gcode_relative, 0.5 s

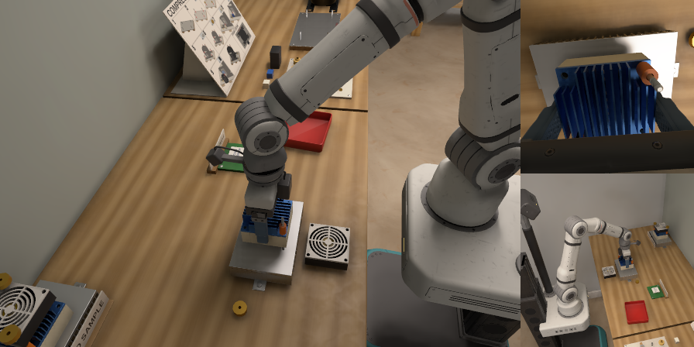R 457 223 85, 0 -1 -100, 6 -100 1, 86. Camera 324 642 650, 22 -67 -71, -96 -26 -6

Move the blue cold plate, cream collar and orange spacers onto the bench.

G91 G1 X0.1 Y0.0 Z80.9 A0.0 B0.0 C0.0 S77.7
